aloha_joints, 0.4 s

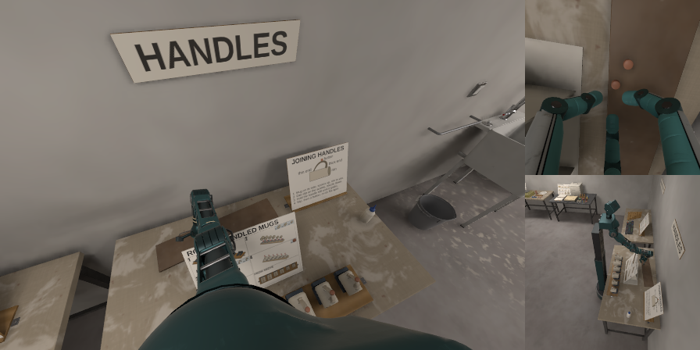R joints -4 40 37 19 -113 27, 509 71 73, 0 3 -100, 93 -37 -1, 31, tips 0 -24 153, 21 12 152, -20 12 152. Torso joints 819. Base. Head -22 48. Camera 103 -29 892, 62 -25 -74, -37 -93 0
[-0.078, 0.706, 0.639, 0.336, -1.968, 0.478, 0.21, 0.000, -0.024, 0.153, 0.021, 0.012, 0.152, -0.020, 0.012, 0.152, 0.819, 0.000, 0.000, 0.000, -0.383, 0.839]

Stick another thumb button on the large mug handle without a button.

[-0.084, 0.674, 0.685, 0.352, -1.958, 0.498, 0.21, 0.000, -0.024, 0.153, 0.020, 0.012, 0.152, -0.020, 0.011, 0.152, 0.819, 0.000, 0.000, 0.000, -0.382, 0.839]
